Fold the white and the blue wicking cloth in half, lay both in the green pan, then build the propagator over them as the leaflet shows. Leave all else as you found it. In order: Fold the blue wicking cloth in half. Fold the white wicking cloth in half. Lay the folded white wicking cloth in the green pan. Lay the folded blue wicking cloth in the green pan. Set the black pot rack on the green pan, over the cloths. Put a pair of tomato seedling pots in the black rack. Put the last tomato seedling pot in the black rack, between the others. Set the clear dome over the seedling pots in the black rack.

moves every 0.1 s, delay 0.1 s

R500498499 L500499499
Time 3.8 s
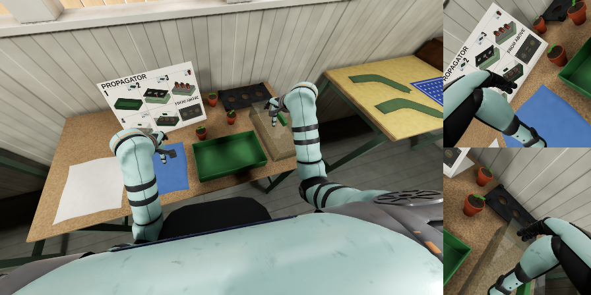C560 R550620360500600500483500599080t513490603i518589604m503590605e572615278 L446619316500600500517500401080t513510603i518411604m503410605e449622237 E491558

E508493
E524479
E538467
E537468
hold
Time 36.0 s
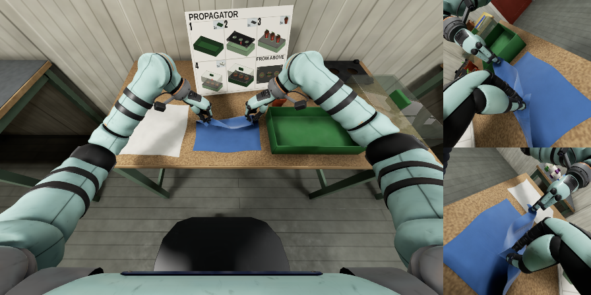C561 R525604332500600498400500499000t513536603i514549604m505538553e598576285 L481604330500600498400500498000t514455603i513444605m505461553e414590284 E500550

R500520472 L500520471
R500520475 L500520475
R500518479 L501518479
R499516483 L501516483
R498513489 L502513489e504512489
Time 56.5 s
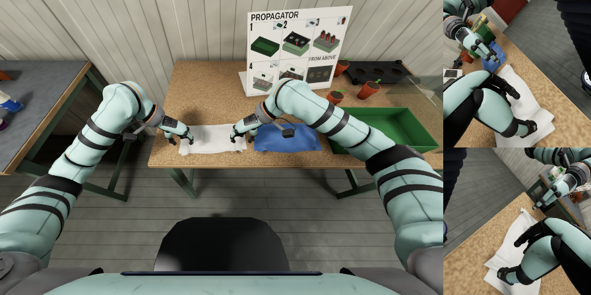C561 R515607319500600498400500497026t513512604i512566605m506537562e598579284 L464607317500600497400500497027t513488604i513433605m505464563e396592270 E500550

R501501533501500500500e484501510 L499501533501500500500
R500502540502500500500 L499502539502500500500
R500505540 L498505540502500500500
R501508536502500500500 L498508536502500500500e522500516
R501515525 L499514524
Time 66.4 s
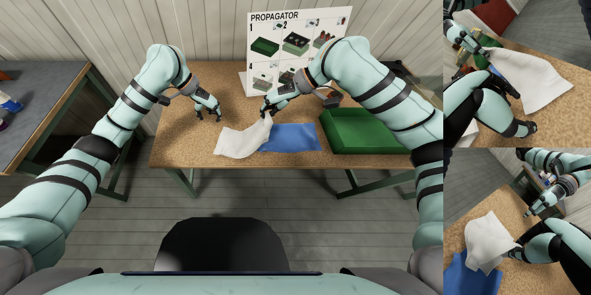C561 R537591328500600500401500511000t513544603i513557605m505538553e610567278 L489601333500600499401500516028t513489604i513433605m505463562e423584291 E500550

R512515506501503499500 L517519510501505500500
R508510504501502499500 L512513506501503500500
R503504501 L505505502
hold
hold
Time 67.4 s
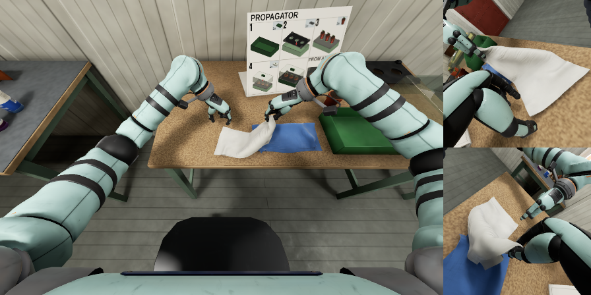C561 R542597331500600500401500514000t513544603i513557605m505538553e611569276 L496609338500600500402500522027t513488604i513433605m505463562e430585292 E500550

hold
hold
hold
hold
L507506497500502499500
L515513495500503499500
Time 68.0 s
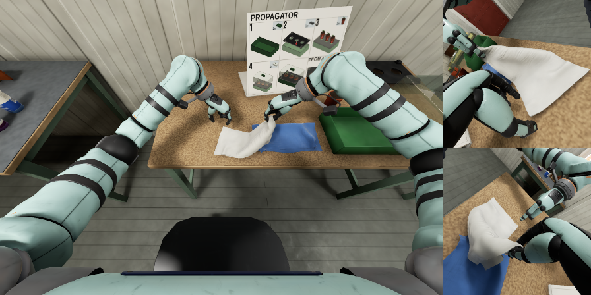C561 R541597331500600500401500514000t513544603i513557605m505538553e611569276 L498610337500600500403500523027t513488604i513433605m505463562e431586292 E500550

L515516494500502500500
L511517495
L506518497500501500500e511510495
L502516498e509509495
L500509498
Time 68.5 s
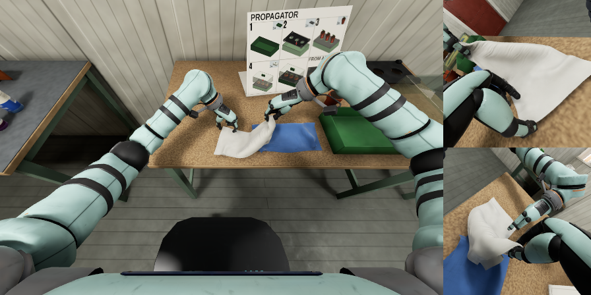C561 R541597330500600500401500514000t513544603i513557605m505538553e611569276 L503620336500600499403500526027t513488604i513433605m505463562e437590289 E500550

hold
hold
Li500499500
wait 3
L500500499t500497500i500502500
Lt500495500i500505500
hold
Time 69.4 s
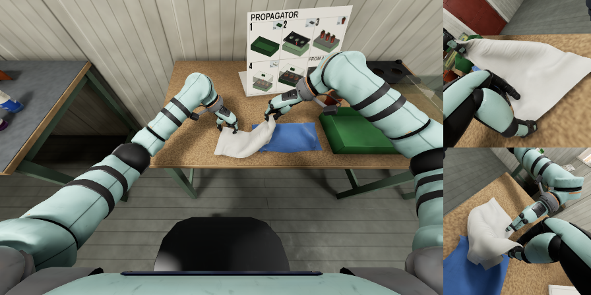C561 R541597331500600500401500514000t513544603i513557605m505538553e611569277 L504620336501600500403501526025t513487604i513435605m505463562e437590289 E500550

Lt500496500i500504500
Lt499496500i500505500
hold
Lt500496500
Lt500496500i500505500
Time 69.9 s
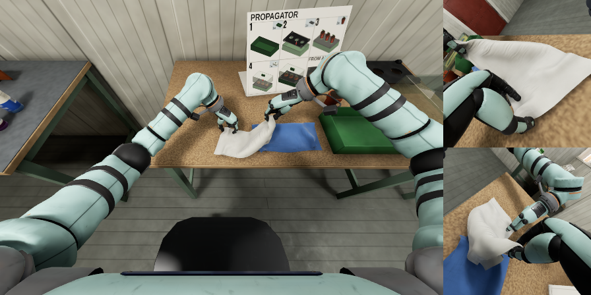C561 R541597331500600500401500514000t513544603i513557605m505538553e611569277 L504620336501600500403501526018t512481604i512438605m505463562e437590289 E500550

hold
Lt500496500i500506500
Lt500496500i501506500
Li501502500
Lt500497500
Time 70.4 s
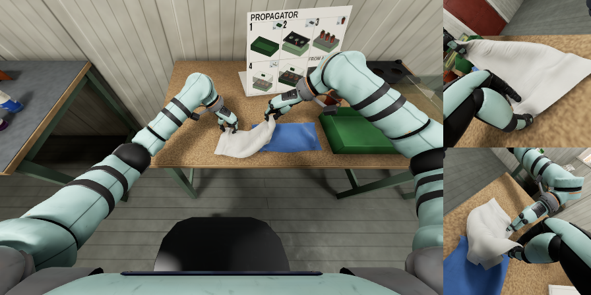C561 R541597331500600500401500514000t513544603i513557605m505538553e611569277 L504620336501600500403501526013t513476604i512439606m506463562e437590289 E500550

Lt500497500
Lt500496500
Lt500496500
Lt500496500
Lt500496500
Lt500496500
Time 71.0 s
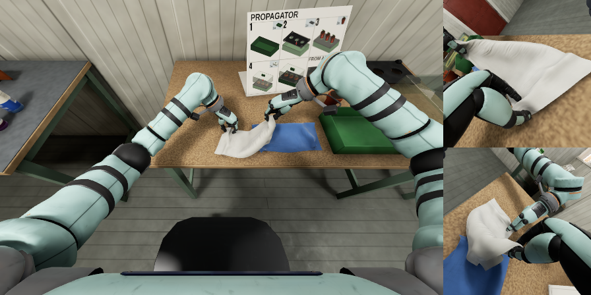C561 R541597331500600500401500514000t513544603i513557605m505538553e611569277 L504620336501600500403501526008t513471605i512438606m506463562e437590289 E500550

Lt500496500
Lt500496500
Lt500495500
Lt500495500
Lt500494500
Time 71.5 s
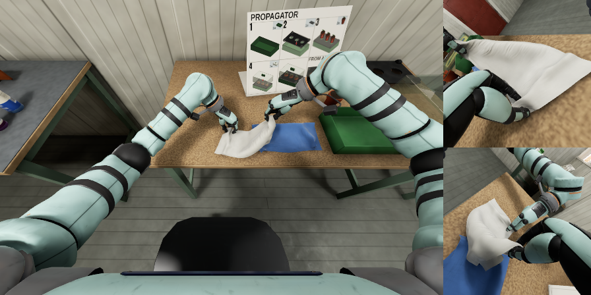C561 R541597331500600500401500514000t513544603i513557605m505538553e611569277 L504620336501600500403501526003t513467605i512438606m506463562e437590289 E500550

Lt500493499
Lt500494498i501505499
Lt500488496i501512498m500500498
Lt501485494i502517496m500500497
Lt501487495i502517496
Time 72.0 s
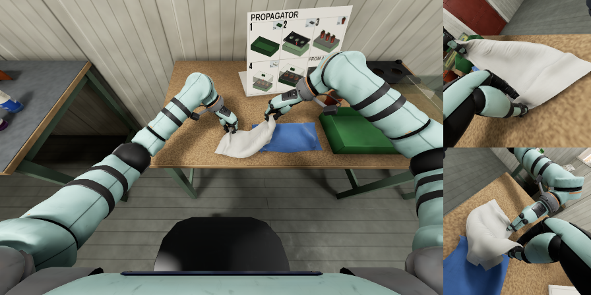C561 R541597331500600500401500514000t513544603i513557605m505538553e611569277 L504620336501600500403501526000t513458604i513442605m506463561e437590289 E500550

Lm500500497
hold
Lm500500497
hold
Lm500500497
R499498499 L498498499
R501491497500499500500 L496487497501498501500m500500498
R502484495500498500500 L495474493501495500500m500500498
